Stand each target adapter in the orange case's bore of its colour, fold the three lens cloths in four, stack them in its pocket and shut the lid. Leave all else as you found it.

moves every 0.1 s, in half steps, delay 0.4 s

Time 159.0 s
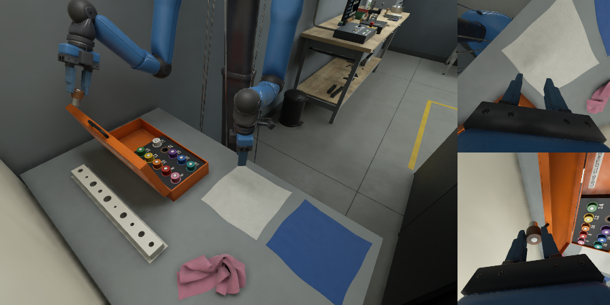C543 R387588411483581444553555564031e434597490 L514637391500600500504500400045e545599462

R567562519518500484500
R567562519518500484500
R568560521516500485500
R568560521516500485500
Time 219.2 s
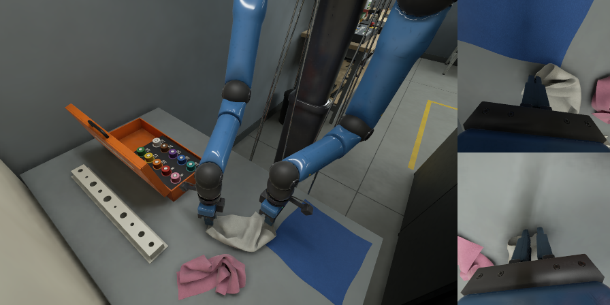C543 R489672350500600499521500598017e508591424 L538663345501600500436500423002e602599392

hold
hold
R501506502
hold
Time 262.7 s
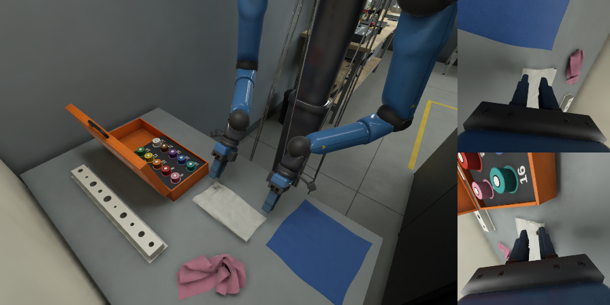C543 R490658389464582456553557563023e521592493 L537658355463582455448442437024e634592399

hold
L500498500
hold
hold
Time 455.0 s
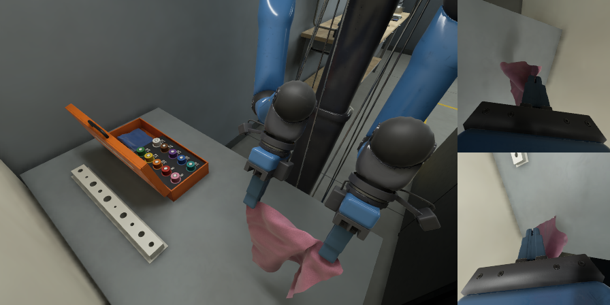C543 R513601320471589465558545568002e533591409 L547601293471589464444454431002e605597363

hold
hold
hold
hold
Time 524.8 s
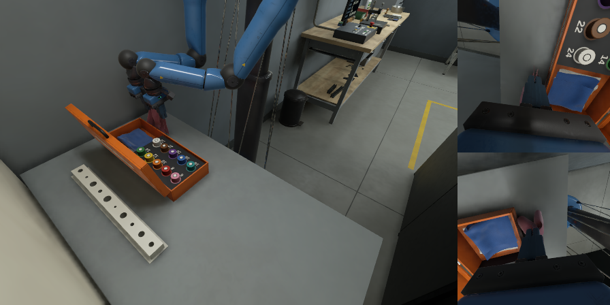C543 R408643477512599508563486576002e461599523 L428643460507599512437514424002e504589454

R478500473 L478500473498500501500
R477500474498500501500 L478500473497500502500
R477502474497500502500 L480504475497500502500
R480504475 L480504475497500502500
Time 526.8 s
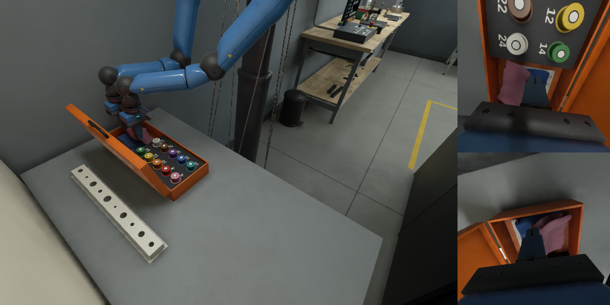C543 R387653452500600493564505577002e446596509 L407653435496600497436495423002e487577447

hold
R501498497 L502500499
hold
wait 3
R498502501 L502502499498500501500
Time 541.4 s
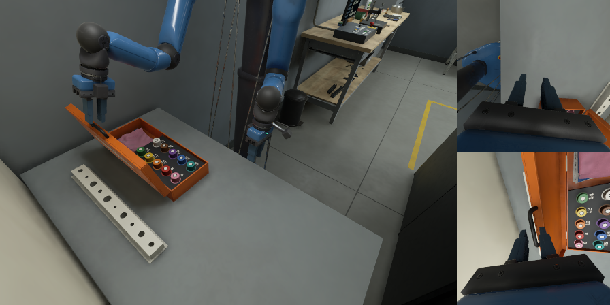C543 R398603391478594474560534573022e440580473 L526640396491599490437486424032e552596478

R497510499
R500506500
R500502500500500500497
R500500500500500500497
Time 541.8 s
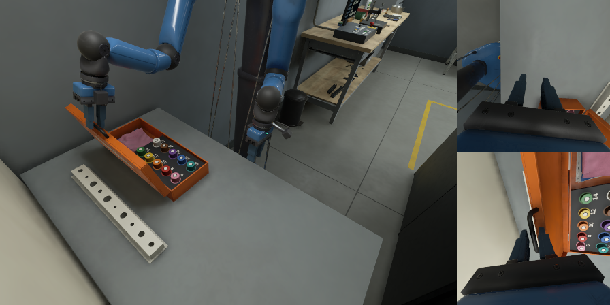C543 R398606390478594473560534573022e440581474 L526640396491599490437486424032e552596478

R500500500500500500491
hold
hold
hold
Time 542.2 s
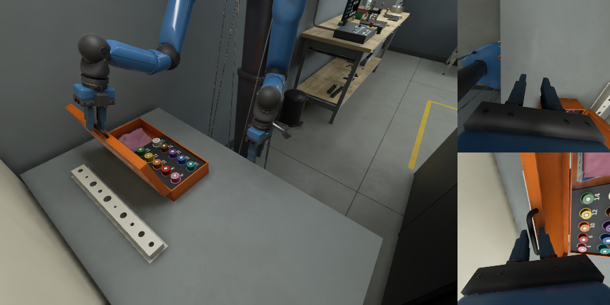C543 R397607390478594473560535572019e440581474 L526640396491599490437486424032e552596478

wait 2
R501498502
R502496503
R505496508498500501500
R509496511
R511496514497502502500
R512496516
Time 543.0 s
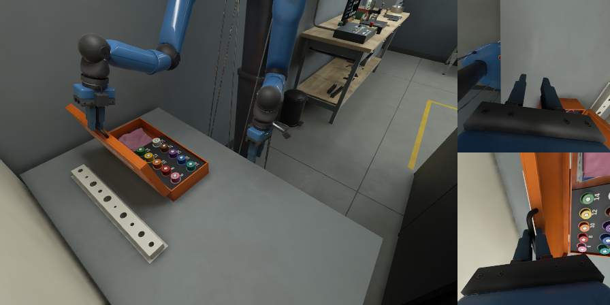C543 R398607391478594473560535572013e440581474 L526640396491599490437486424032e552596478

R513496518497500502500
R513496518
R512498516497500502500
R512498516498500504500
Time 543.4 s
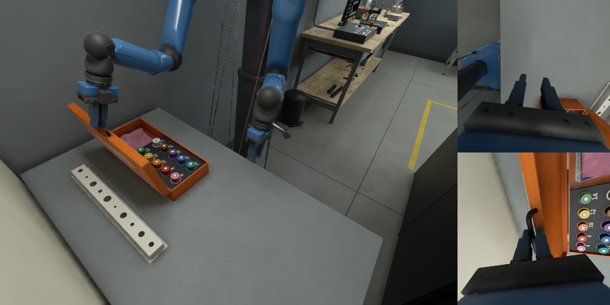C543 R400606394476593471560537571013e442584477 L526640396491599490437486424032e552596478

R512500516498500504500
R511500514
R508500509
hold
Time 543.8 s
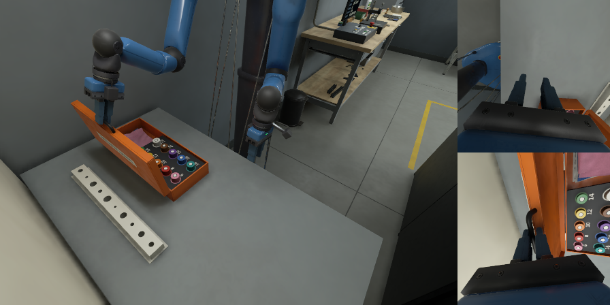C543 R402605397474591469559541570013e445586481 L526640396491599490437486424032e552596478

hold
hold
R503500505498500501500
R508500509497500502500
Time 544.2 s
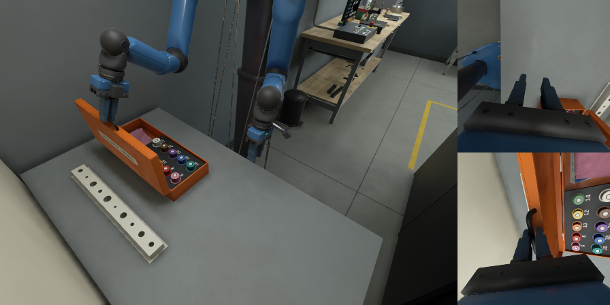C543 R404605399473591468558542570013e446588483 L526640396491599490437486424032e552596478

R513500518497500502500
R519500523495498503500
R524500530493500504500
R527500532494500506500
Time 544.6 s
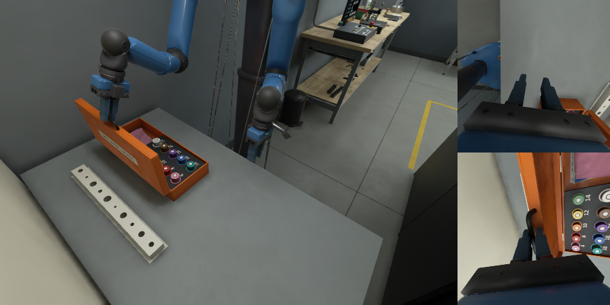C543 R405605399473590467558543569013e447589485 L526640396491599490437486424032e552596478

R527502532493500507500
R527504532492500505500
R526506533493500504500
R527508532494500506500
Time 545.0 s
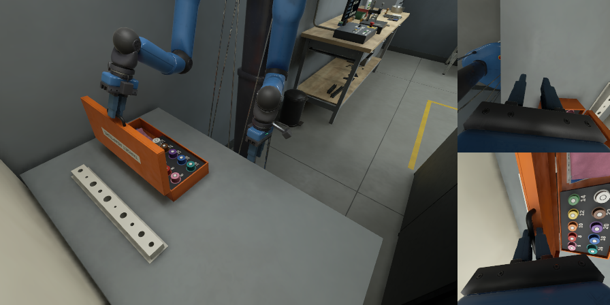C543 R410605405470588463556548568013e451593492 L526640396491599490437486424032e552596478

R527510532494500506500
R525512532493500507500
R526514531492500505500
R526514531493500504500
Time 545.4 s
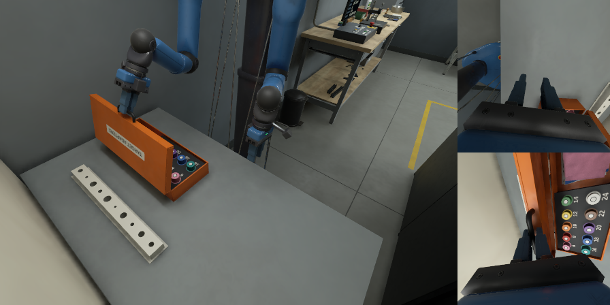C543 R416606413466584458554554565013e456596503 L526640396491599490437486424032e552596478

R525516529494500506500
R524518530493500507500
R524520530492500505500
R523522528492500505500
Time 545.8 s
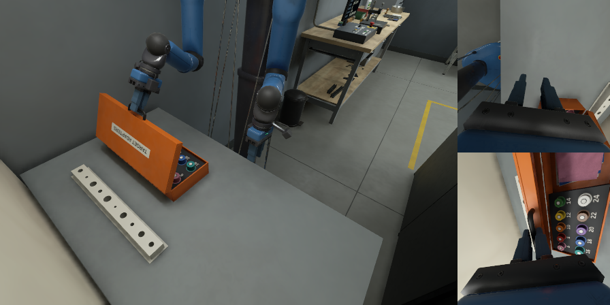C543 R422609420462579453551561561013e460599516 L526640396491599490437486424032e552596478

R522524527494500506500
R522526527494500506500
R520526525492500505500
R520528525492500505500
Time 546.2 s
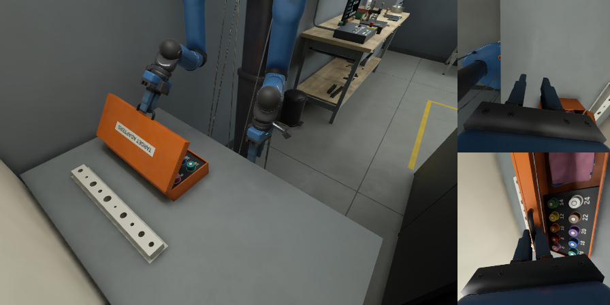C543 R428614427458575449548566557013e463599529 L526640396491599490437486424032e552596478

R519530523493500507500
R519532523494500506500
R518532522493500504500
R517532520492498505500
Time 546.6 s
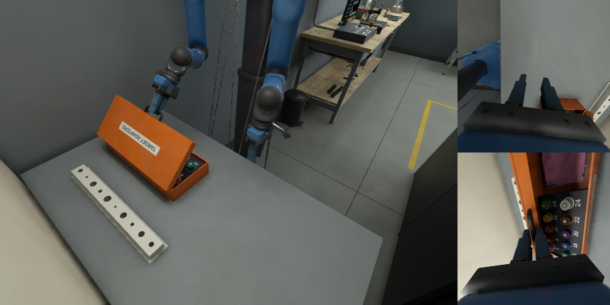C543 R432620433454570445545572553013e464597541 L526640396491599490437486424032e552596478

R516534518493498507500
R515536516494500506500
R514536515493500504500
R512538516492500505500
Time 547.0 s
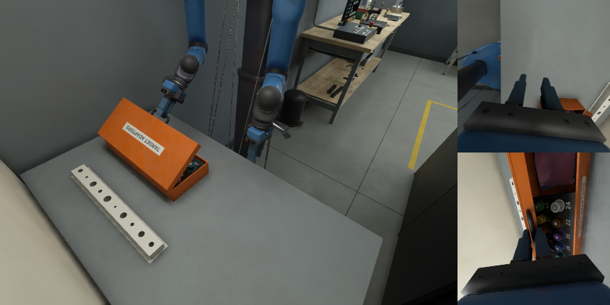C543 R436627437452565441542576550013e462595551 L526640396491599490437486424032e552596478

R511538514493500507500
R510538512494500506500
R509536511493500504500
R508536509493500504500
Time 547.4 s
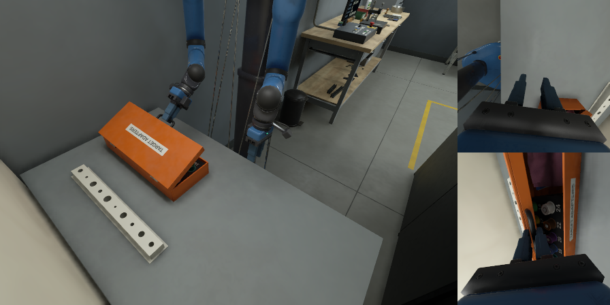C543 R439636441449558437537581545013e458593556 L526640396491599490437486424032e552596478

R506532506493500504500
R505526504495500503500
R504520502497500502500
R502516503498500504500
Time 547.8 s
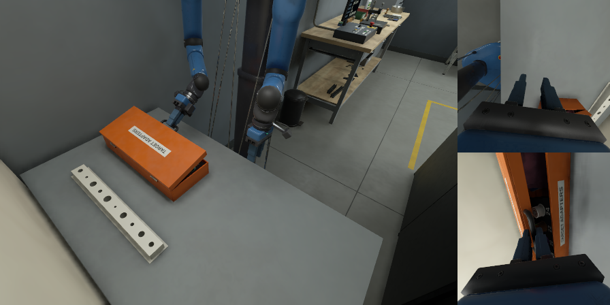C543 R441643443447554435534584541013e455592557 L526640396491599490437486424032e552596478

R501510502
R501506502
hold
hold
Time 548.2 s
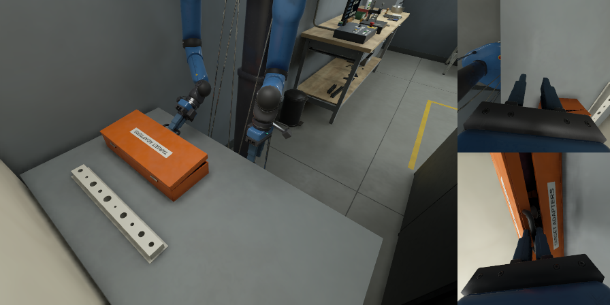C543 R441648443445550433532587539013e454593555 L526640396491599490437486424032e552596478

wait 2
R500502500
R500504500498500501500
R501506502
R501508502498502501500
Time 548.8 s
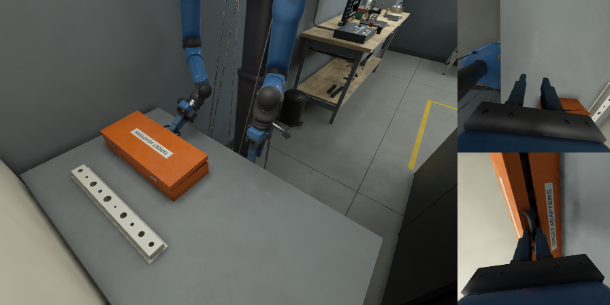C543 R441649444445550433532587539013e453593555 L526640396491599490437486424032e552596478

R501508502497502502500
R500508500
R500508500
R501508502498500501500
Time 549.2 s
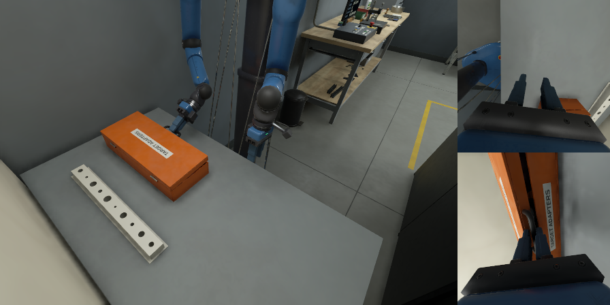C543 R442651444444549433531587538013e453593554 L526640396491599490437486424032e552596478

R501508502
R501510502498500501500
R501510502
R500508500
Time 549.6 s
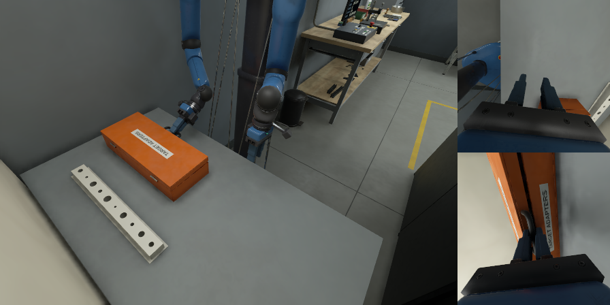C543 R442653444443547432530588536013e453593554 L526640396491599490437486424032e552596478

R500508500498500501500
R500508500
R500500500
hold
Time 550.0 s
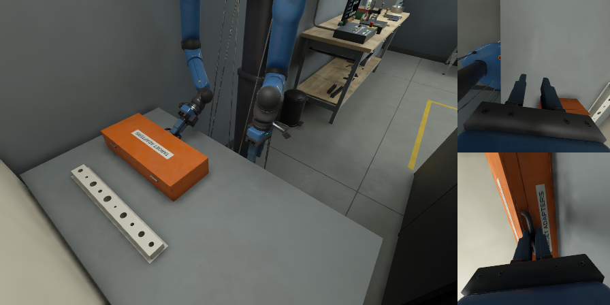C543 R442655444443546432530589535014e453594553 L526640396491599490437486424032e552596478

R500500500
hold
hold
hold
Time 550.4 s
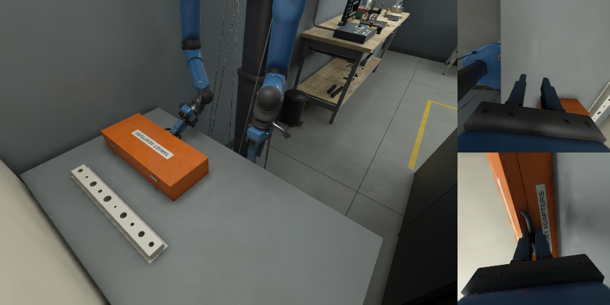C543 R442655444443545431529589534013e453594553 L526640396491599490437486424032e552596478

R502500499500500500509
hold
hold
R500498500
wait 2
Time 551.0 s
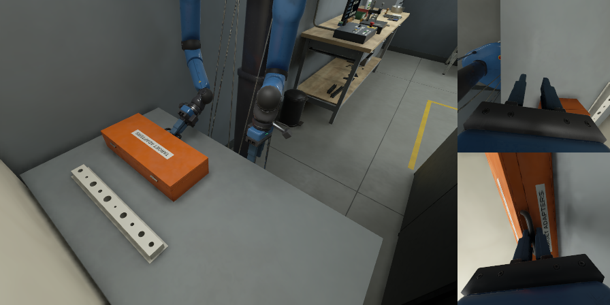C543 R442655444443545432529589535013e453594552 L526640396491599490437486424032e552596478

R501500502
R503498505502500499500
R505496508504500495503
R509490514509498492500
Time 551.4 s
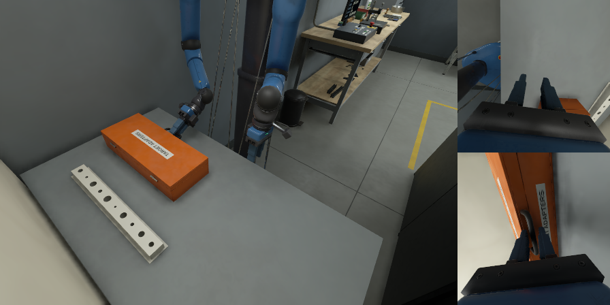C543 R442654444443545432529589535022e453594553 L526640396491599490437486424032e552596478

R510486520512498490504
R506482525514500489500
R501480528516502488506
R494478528518500487500
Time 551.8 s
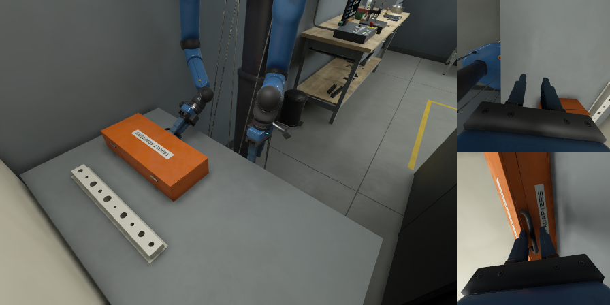C543 R443653446445550433532587538025e452593555 L526640396491599490437486424032e552596478

R491476527518500487505
R489476528515500486500
R488476529515500486506
R484480534518500487500
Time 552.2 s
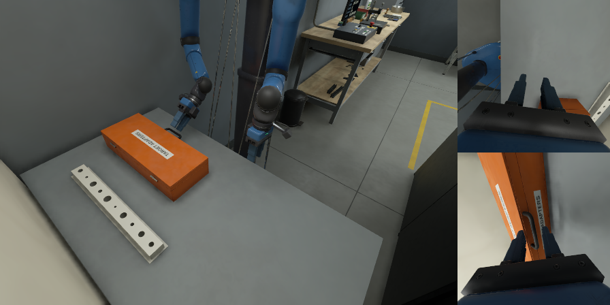C543 R443649452450563440540578548035e452590561 L526640396491599490437486424032e552596478

R480482536518500487507
R475486539516500488500
R475488542516500488506
R473490543518500487500
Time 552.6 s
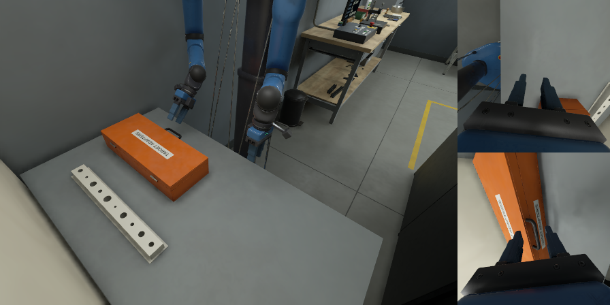C543 R441644458458575449548566557046e459588567 L526640396491599490437486424032e552596478

R473490543518500487506
R473490543516500488500
R473490543516500488506
R475488539516500488500
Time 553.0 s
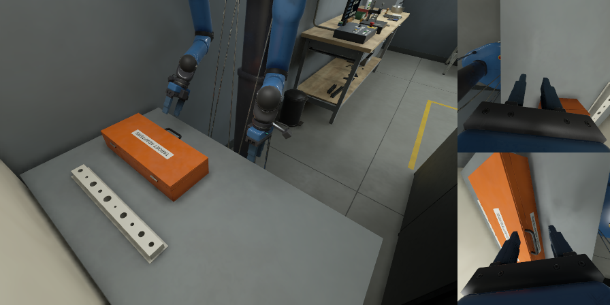C543 R435641468466585459554553565059e473586569 L526640396491599490437486424032e552596478

R477490535512500490503
R480492529512500493500
R486494523510500494500
R491496515507500496500
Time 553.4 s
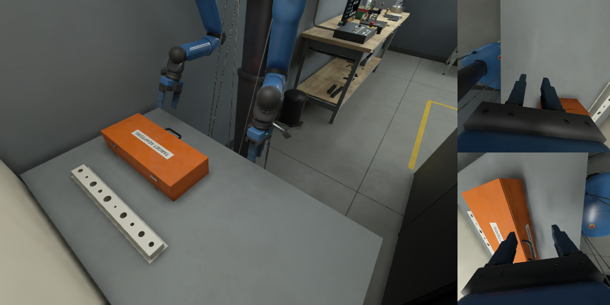C543 R430639477476592469559539571071e487587562 L526640396491599490437486424032e552596478

R494498509
hold
hold
hold
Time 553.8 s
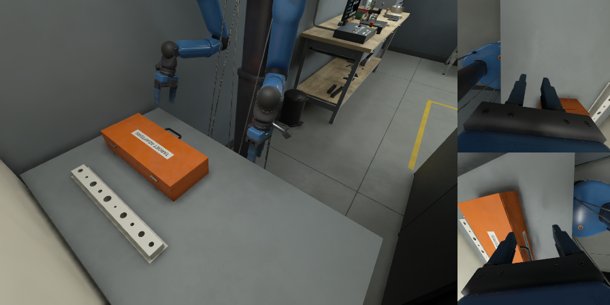C543 R426637482480595475561531573074e491588556 L526640396491599490437486424032e552596478

hold
hold
R498500501
hold
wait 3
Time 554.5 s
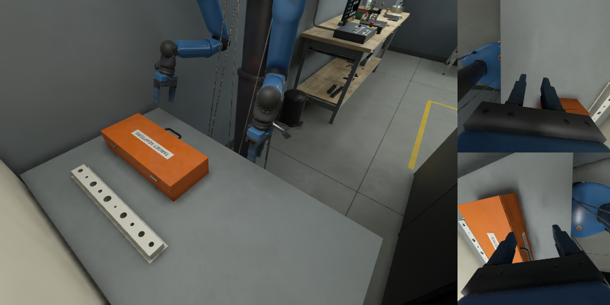C543 R426637482480595476561531573074e491588555 L526640396491599490437486424032e552596478

hold
hold
hold
hold
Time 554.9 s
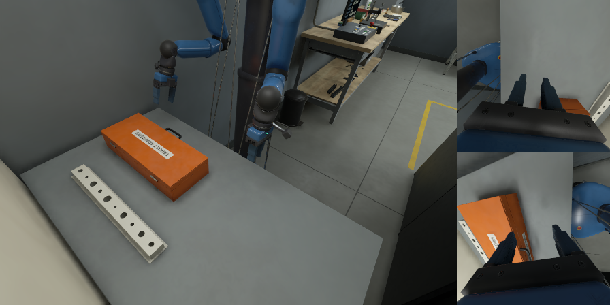C543 R426637482480595476561531573074e491588555 L526640396491599490437486424032e552596478

hold
hold
hold
hold
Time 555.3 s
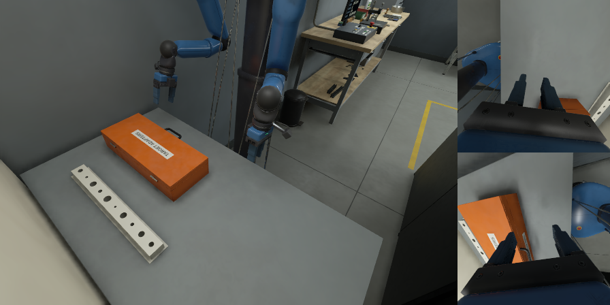C543 R426637482480595476561531573074e491588555 L526640396491599490437486424032e552596478

done
